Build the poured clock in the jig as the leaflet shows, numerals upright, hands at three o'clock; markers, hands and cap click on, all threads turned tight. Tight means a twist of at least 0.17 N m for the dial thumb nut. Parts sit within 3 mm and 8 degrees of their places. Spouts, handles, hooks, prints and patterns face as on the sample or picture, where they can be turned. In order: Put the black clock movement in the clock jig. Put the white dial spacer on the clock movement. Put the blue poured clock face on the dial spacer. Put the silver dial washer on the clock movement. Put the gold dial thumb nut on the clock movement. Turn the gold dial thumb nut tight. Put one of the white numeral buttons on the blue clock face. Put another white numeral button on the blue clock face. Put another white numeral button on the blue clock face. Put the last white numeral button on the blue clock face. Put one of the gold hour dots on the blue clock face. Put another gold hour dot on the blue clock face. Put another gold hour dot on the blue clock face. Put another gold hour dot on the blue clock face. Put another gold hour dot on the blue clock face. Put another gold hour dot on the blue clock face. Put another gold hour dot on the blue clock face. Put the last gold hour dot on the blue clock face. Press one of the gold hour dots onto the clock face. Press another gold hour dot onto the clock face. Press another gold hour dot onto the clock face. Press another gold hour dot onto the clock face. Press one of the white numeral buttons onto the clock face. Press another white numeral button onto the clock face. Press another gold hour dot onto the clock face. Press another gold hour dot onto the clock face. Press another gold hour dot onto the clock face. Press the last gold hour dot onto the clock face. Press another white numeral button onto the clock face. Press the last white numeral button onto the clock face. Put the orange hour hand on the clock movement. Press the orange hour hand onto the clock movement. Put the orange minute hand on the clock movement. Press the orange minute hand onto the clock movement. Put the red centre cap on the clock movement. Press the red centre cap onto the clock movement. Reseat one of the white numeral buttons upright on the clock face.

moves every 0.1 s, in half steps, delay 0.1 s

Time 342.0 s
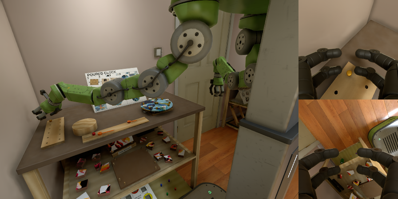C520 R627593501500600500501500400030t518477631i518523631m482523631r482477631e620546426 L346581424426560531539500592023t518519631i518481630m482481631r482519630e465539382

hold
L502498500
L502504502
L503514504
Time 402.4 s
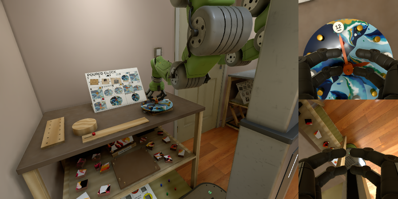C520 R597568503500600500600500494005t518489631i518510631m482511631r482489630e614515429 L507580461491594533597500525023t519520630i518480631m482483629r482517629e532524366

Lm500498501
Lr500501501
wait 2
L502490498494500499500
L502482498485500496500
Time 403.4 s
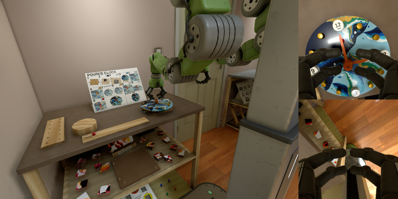C520 R597568503500600500600500494005t518489631i518510631m482511631r482489630e614515429 L507577461495598518597500525024t519520630i518480631m482480630r482520630e530521374

hold
Lt500497500i500503500m500503500r500498500
L501498496t500495500i500505500m500505500r500495500
hold
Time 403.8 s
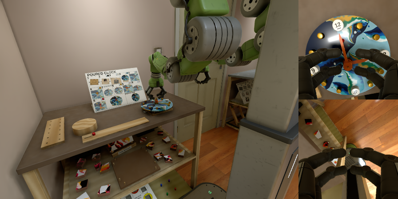C520 R597567503500600500600500494005t518489631i518510631m482511631r482489630e614515429 L507577461495598517597501525021t519518630i518481631m482481630r482519630e529520376

Lt500496500i500505500m500505500r500495500
Li500505500m500505500r500495500
Lt500497500
Lt500497500i500503500m500503500
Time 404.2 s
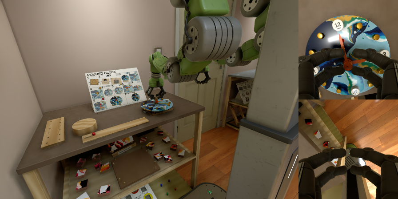C520 R597568503500600500600500494005t518489631i518510631m482511631r482489630e614515429 L507577461495598517597501525011t519514631i518487631m482487630r482513630e530520376

Lt500499499i500504498m500504498r500497498
Lt500494496i500511494m500511494r500489494
Lt500499499i500503499m500502499r500498499
Lt500495498i500507497m500506497r500493497
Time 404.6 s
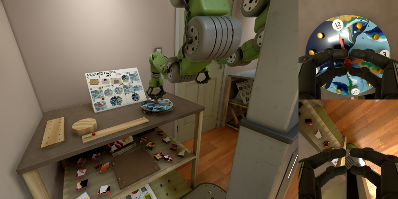C520 R597567503500600500600500494005t518489631i518510631m482511631r482489630e614515429 L507577461495598517597501525000t519509628i518494628m482493628r482507627e530520376

Lt500502502i500494503m500495503r500504503
hold
hold
L500508498m500498501
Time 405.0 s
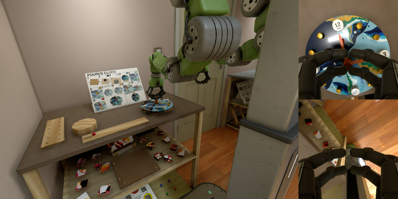C520 R597568503500600500600500494005t518489631i518510631m482511631r482489630e614515429 L507577461495598517597501525004t519510630i518491630m482490630r482509630e529520376

L499518496
L499524496
L501530496r500501501
L501538494m500499502
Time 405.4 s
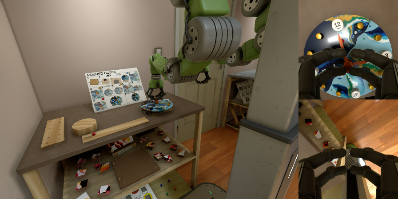C520 R597567503500600500600500494005t518489631i518510631m482511631r482489630e614515429 L507580461495598517597501525006t519511630i518489630m482490628r482510628e529521376

L501544494m500499504r500502504
L501544492r500502506
L501540492m500500507
L499528494m500500508r500503508
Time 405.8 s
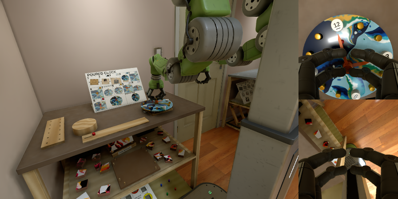C520 R597567503500600500600500494005t518489631i518510631m482511631r482489630e614515429 L507580461495598517597501525006t519511630i518489630m482489626r482510625e529521377

L499512494500500498500t500502500i500498500m500497509r500505509
L501502494m500496509r500506509
L501492496t500504500i500496500m500492507r500509507
L502484498t500508501i500492501m500485506r500516506
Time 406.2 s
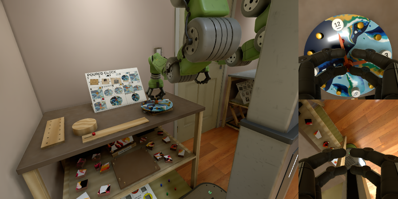C520 R597568503500600500600500494005t518489631i518510631m482511631r482489630e614515429 L507579461496599516597500525009t519512630i518488630m482490630r482510630e529520377

L502476498t500507500m500484503r500516503
L502474498i500495500m500491499r500507498
L501478496m500500496r500499496
L500488498m500504496r500495496
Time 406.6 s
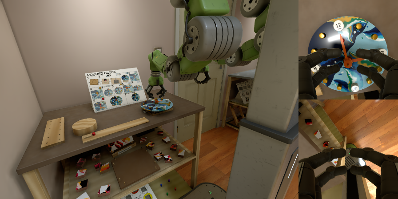C520 R597567503500600500600500494005t518489631i518510631m482511631r482489630e614515429 L507574461496599517597500525024t519520630i518481631m482476635r482525634e529519376

Lm500504497
hold
hold
L484500490500502500500
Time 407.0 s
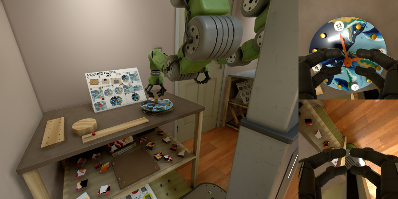C520 R597567503500600500600500494005t518489631i518510631m482511631r482489630e614515429 L507574461496599517597500525024t519520630i518480630m482480631r482521631e529519376

L467502481500506500500
L443506468500512500500
L421510459500516500500
L410510455502518502500
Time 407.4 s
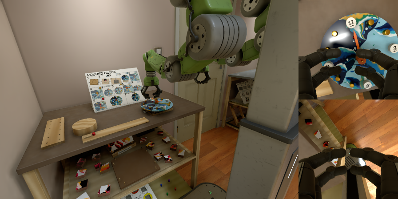C520 R597567503500600500600500494005t518489631i518510631m482511631r482489630e614515429 L498575456497599517598500519024t519520630i518480630m482480631r482520631e528519375

L406510451504518501500
L407510445506516501500
L409506445509514503500
L410506441512512502500
